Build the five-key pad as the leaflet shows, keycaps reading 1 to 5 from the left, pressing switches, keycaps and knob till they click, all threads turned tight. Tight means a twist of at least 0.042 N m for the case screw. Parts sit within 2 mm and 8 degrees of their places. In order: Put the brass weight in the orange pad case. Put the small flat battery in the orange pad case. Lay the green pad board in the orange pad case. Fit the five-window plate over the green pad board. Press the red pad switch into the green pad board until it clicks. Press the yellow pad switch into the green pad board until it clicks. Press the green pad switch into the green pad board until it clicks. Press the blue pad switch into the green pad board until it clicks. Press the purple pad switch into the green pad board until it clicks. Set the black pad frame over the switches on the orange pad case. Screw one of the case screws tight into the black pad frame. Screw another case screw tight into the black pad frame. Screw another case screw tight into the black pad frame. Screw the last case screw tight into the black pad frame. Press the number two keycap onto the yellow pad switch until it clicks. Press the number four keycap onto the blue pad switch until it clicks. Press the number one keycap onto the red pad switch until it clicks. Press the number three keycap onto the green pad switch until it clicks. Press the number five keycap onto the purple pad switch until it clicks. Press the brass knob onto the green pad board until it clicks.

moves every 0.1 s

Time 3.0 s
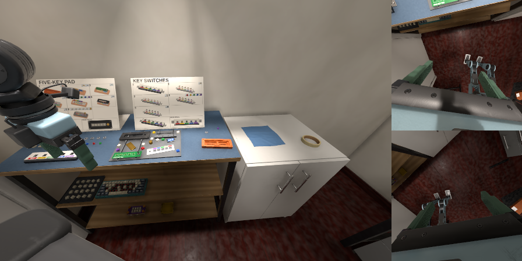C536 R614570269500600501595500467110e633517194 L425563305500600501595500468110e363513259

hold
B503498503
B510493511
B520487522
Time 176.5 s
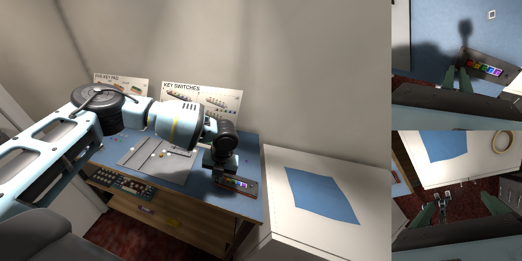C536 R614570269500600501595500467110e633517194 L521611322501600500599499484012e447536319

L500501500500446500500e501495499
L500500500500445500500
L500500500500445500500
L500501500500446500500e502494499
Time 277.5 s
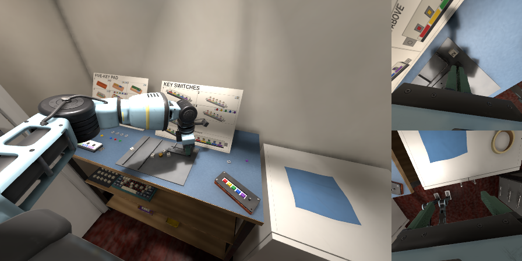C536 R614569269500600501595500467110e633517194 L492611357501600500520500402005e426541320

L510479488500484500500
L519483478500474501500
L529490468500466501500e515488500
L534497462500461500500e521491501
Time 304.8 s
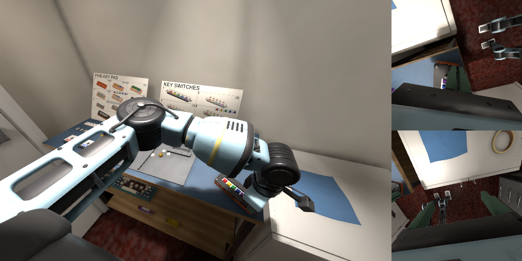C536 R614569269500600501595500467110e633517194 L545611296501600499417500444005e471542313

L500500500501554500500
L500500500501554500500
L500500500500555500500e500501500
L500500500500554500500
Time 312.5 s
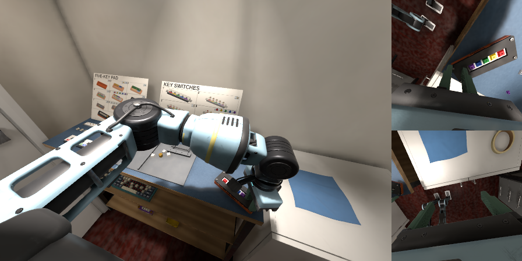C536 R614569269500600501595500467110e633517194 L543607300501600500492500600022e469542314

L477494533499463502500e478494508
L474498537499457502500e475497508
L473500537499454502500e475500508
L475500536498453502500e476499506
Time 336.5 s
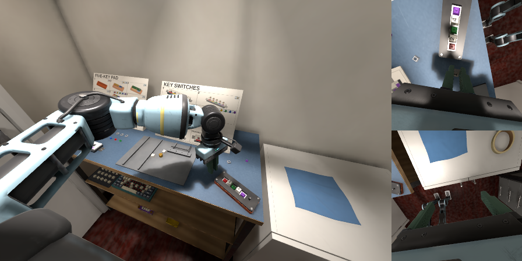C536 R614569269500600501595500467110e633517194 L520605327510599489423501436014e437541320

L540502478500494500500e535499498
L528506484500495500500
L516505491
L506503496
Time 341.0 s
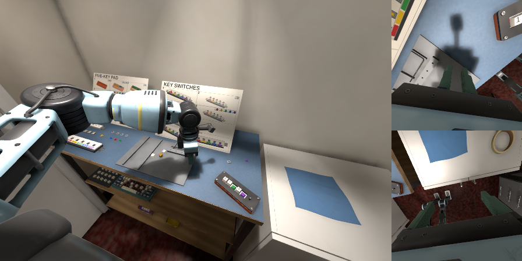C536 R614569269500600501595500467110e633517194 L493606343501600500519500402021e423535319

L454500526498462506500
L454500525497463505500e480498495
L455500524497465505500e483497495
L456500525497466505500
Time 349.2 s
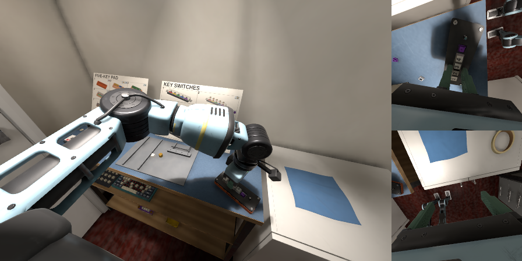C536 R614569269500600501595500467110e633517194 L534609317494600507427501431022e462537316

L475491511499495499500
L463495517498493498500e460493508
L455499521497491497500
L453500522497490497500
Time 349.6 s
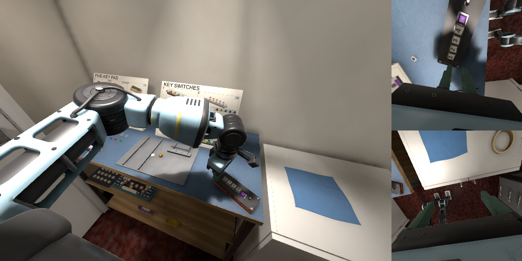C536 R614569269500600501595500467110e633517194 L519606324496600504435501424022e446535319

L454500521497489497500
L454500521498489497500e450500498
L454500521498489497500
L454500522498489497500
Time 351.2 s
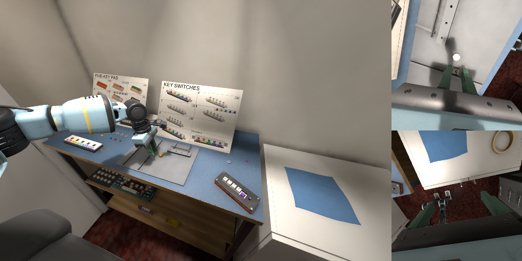C536 R614569269500600501595500467110e633517194 L453610356514599498482501402022e389543306

hold
L500502500
L500504500500499500500
L500506500
L501507500
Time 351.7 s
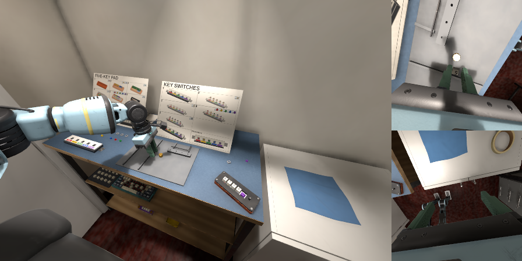C536 R614569269500600501595500467110e633517194 L453611356514599498483501402022e389543306

L501506500
L500505500
hold
hold
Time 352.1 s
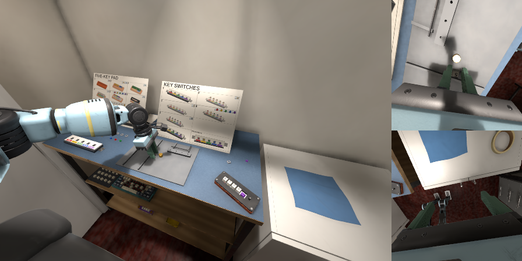C536 R614569269500600501595500467110e633517194 L453614356514599498483500402022e390544306

hold
L500500501500500500496
hold
L500500500500500500496
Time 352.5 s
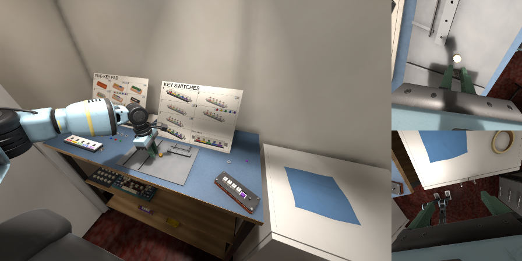C536 R614569269500600501595500467110e633517194 L453614356514599498483500402015e390544306

hold
L500500500500500500496
hold
L500500500500500500496
hold
L500496500
L500488500
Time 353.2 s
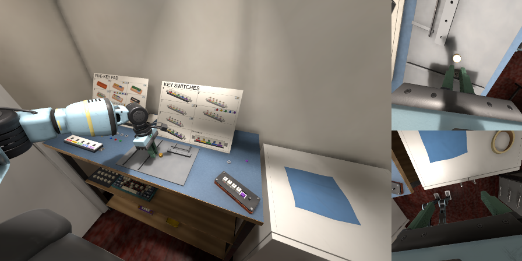C536 R614569269500600501595500467110e633517194 L453613356514599498483501402014e390544306

L502484494
L506487482
L507494477
L507502480
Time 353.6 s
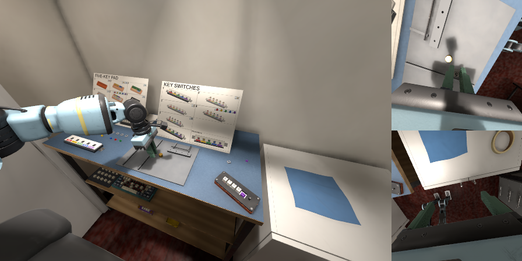C536 R614569269500600501595500467110e633517194 L455608350514599498483501402014e387542305

L505506487e497499498
L502504494e500498500
hold
hold
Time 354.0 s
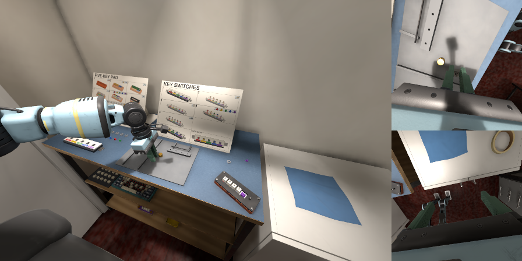C536 R614569269500600501595500467110e633516194 L456608346514599498483501402014e387541304

hold
hold
L500500500500501501500
L499501500500500502500
L499507501
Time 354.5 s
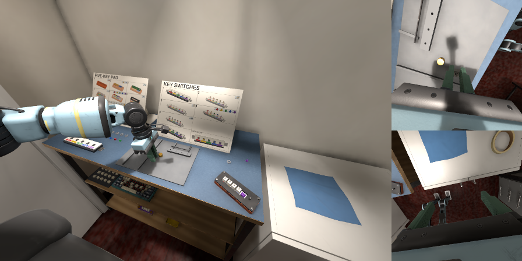C536 R614569269500600501595500467110e633517194 L456609346513599498482500402014e387541304

L500512500
L500511500
L500507500
L500504500
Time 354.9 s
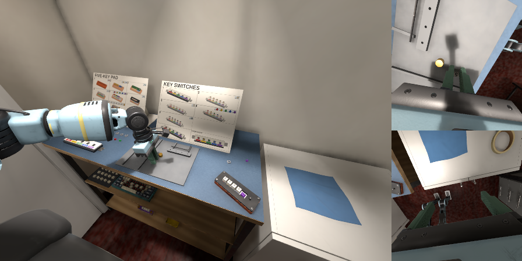C536 R614569269500600501595500467110e633516194 L456613346513599498483500402014e388543305

hold
hold
L500501500500500500510
L500501500500500500508
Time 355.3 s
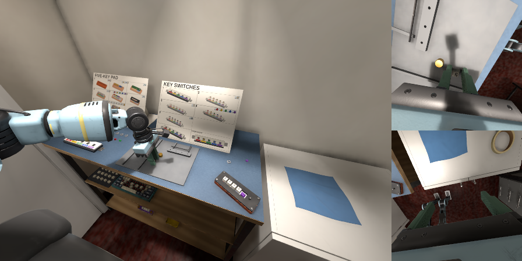C536 R614569269500600501595500467110e633516194 L456613347512599498483500402024e388543305

hold
hold
L500497500
L500491500
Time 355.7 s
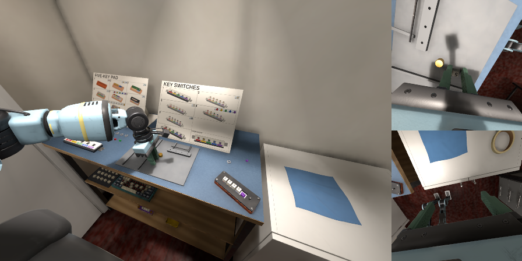C536 R614569269500600501595500467110e633516194 L456612346512599498483500402022e388543305

L500490501500491500500
L499494502500476500500
L498498503500464500500e495496496
L499499503500458499500
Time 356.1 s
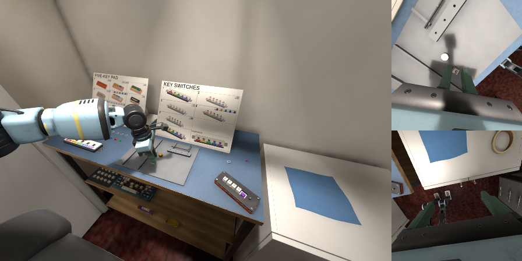C536 R614569269500600501595500467110e633517194 L456610348513599503523500403022e386542304

L499500503501457500500
L499500502501456500500e499497499
L498499502500456499500
L498499502500457499500
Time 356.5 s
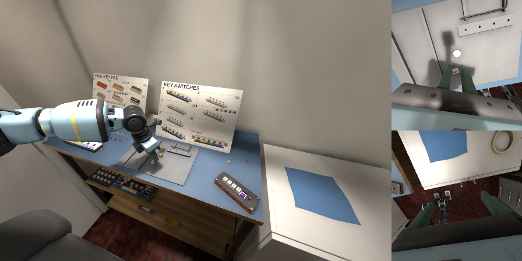C536 R614569269500600501595500467110e633517194 L455610349509599511578499438022e386541303

L498500502500458500500
L498499503501461500500e504497503
L498499502501472500500
L499499501500487500500
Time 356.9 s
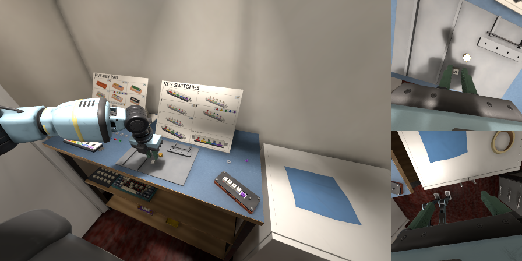C536 R614569269500600501595500467110e633516194 L454609349503599514598500482022e387540304

hold
hold
L500503500
L500505500
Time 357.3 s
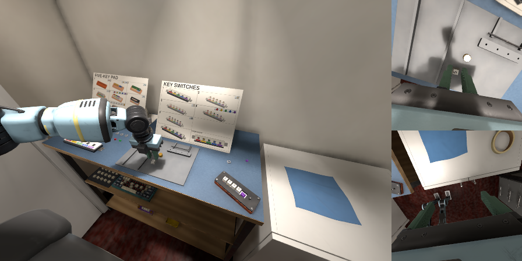C536 R614569269500600501595500467110e633516194 L454610349503599514598500483022e387540304

L500506500
L500506500
L500506500
L500505500
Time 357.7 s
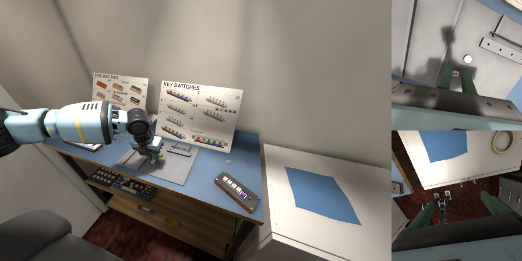C536 R614569269500600501595500467110e633516194 L454613349503599514598499482022e388541305

L500503500
hold
hold
L500500500500499500496
hold
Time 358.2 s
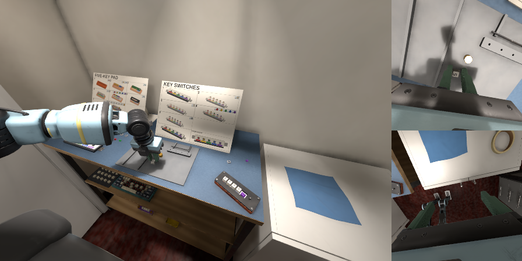C536 R614569269500600501595500467110e633517194 L454613349503599514599499483018e388542305

L500500500500500500496
hold
L500500500500500499496
hold
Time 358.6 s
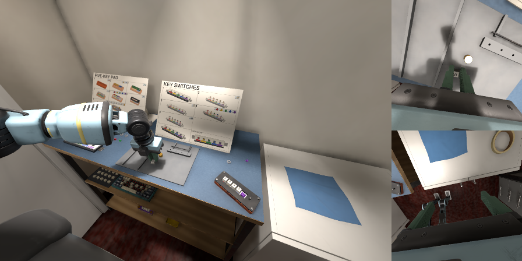C536 R614569269500600501595500467110e633516194 L454613349503599514599499483015e387542305

L500498500500500500496
L500492500
L501485499500502500500
L509481495500508500500
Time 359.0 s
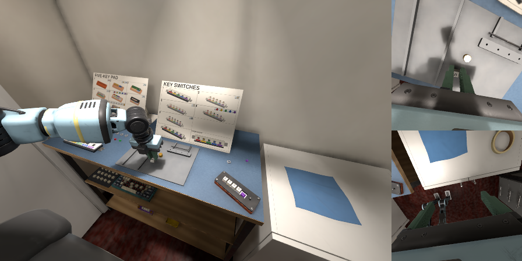C536 R614569269500600501595500467110e633516194 L454610349504599514598499482014e387541304

L520481491500515500500e507489504
L533488486500522501500e515491510
L542496481500527501500e522493514
L546500478500531500500
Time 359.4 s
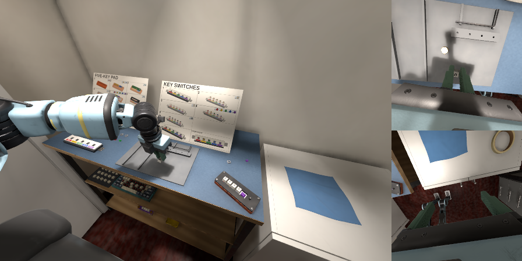C536 R614569269500600501595500467110e633517194 L467605343507599512588500452014e394537308

L547498479500532499500
L546501478499533500500
L546500479500534500500e533497514
L545500479500534500500
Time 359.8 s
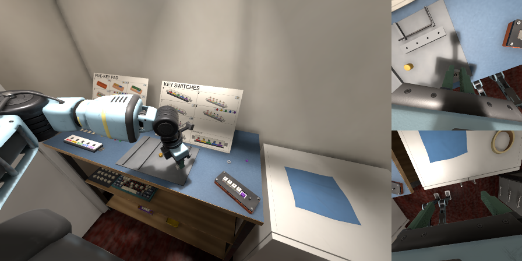C536 R614569269500600501595500467110e633517194 L488605334512599508553500415014e408537315

L545500478500535500500
L546501478500536500500
L546500479500535499500e540500508
L545500478499534499500
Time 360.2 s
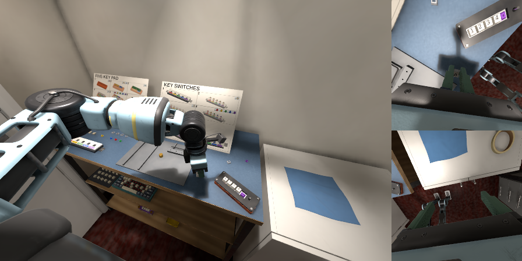C536 R614570269500600501595500467110e633517194 L509605324514599500501500400014e425538319

L545500478500534500500
L545500479501533500500
L545500479500532500500
L544501479500529500500e548503495
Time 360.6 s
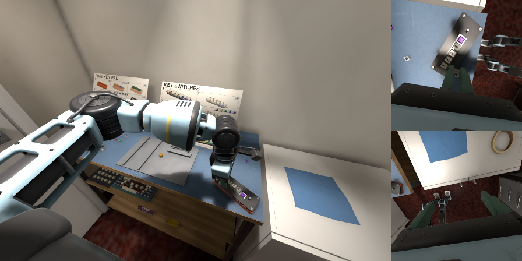C536 R614570269500600501595500467110e633517194 L529605314512599493452500412014e446541320

L542501480500526499500
L532503485500519499500
L520505490500512499500
L509505495
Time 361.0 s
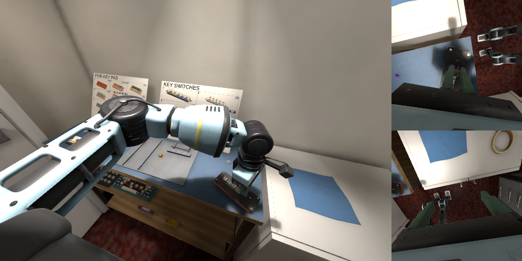C536 R614569269500600501595500467110e633517194 L543606307510599490428500431014e461542317

hold
L500500501500500500500
hold
L500500500
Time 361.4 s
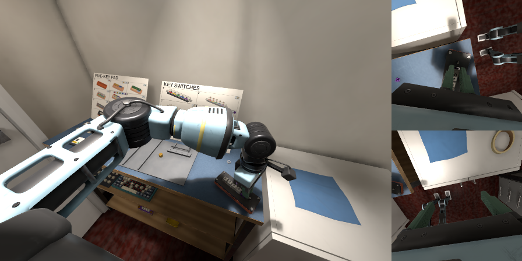C536 R614569269500600501595500467110e633517194 L544607307510599490427501432014e462543316

L500500500500500500490
L500500500499500499500
L500500500498500498500
L500504500
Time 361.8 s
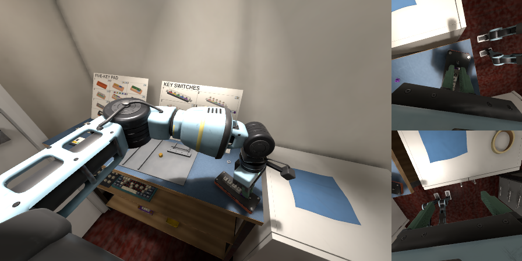C536 R614569269500600501595500467110e633517194 L544607307512599488427501432014e461543317

L500508500
L500508500
L500506500
L500507500
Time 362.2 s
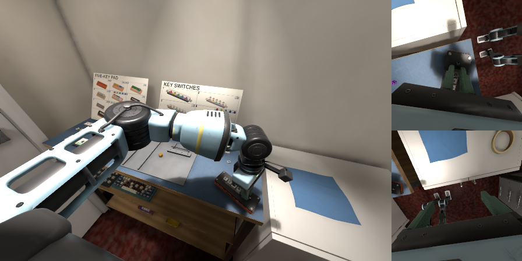C536 R614569269500600501595500467110e633517194 L544610306512599488427501432014e461545317

L500508500
L500510500
L500512500499500500500
L500515500
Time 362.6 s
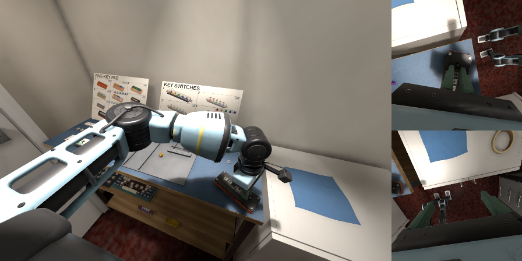C536 R614569269500600501595500467110e633517194 L544610307512599488427501432014e462546317

L499517500e501506500
hold
hold
L499512500
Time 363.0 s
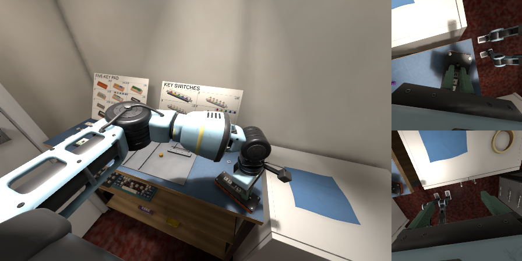C536 R614569269500600501595500467110e634517195 L544610307513598488427501432014e462545317

L499507500
L499504500
L499502500
L500501500
hold
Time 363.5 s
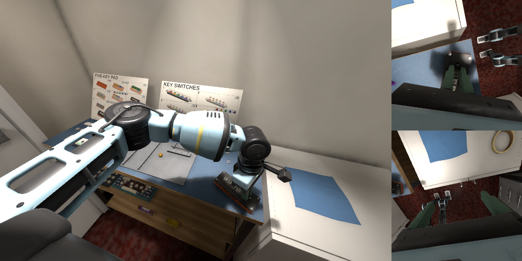C536 R614569269500600501595500467110e633517194 L544610306512598487427500432014e461545317

hold
L499501500500500500510
L499501500500500500508
hold
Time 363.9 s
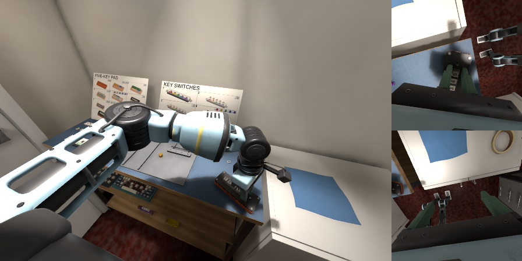C536 R614569269500600501595500467110e633517194 L544610306512598488427500432022e461546317

hold
L501499500
L501495500
L498491501500499500500
L486490508500496501500
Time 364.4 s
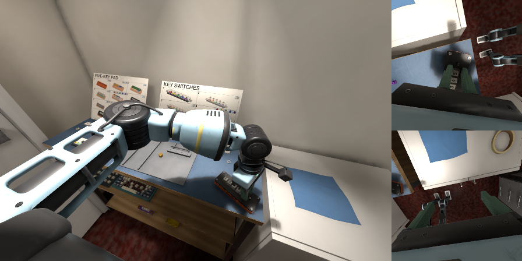C536 R614569269500600501595500467110e633517194 L544608307512598488427500431022e461545317

L473491516501494501500
L462495523501492501500e464490507
L455499526501490502500
L453500528502488502500
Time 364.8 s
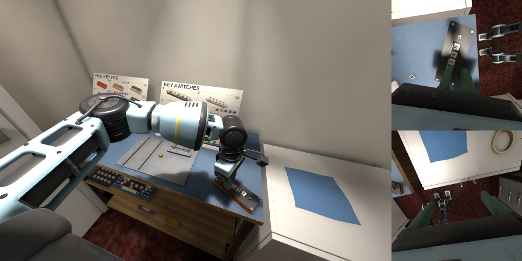C536 R614569269500600501595500467110e633517194 L528606316512599491436500423022e446541320

L452501528502487503500
L453500527501487503500e460495499
L453500528501487503500e462495497
L453500528502487503500e462498495
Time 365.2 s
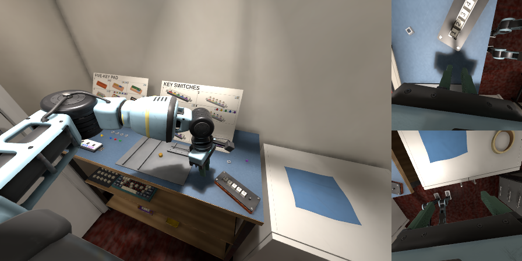C536 R614569269500600501595500467110e633517194 L507606328509599495453500412022e427539320

L453500528502487503500e463498493
L452500528501486503500e466499492
L452500528501487503500e468500491
L453500527501488503500e473499491
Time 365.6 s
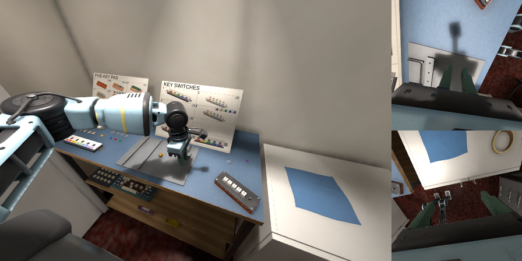C536 R614569269500600501595500467110e633517194 L486606341506600499472501404022e411539316

L453501527501488503500e474499490
L453501527500488503500e476501490
L455503526500489503500e480502491
L467508520500492502500
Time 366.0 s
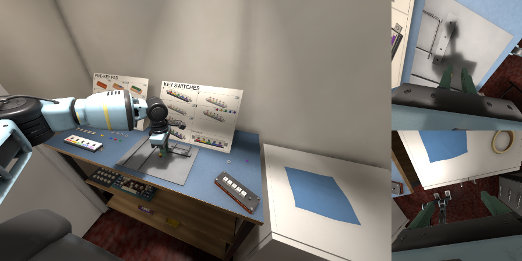C536 R614569269500600501595500467110e633517194 L465607353502600500490500401022e400540312

L481512511500496501500
L491510505500498501500
hold
L501500500501500500500
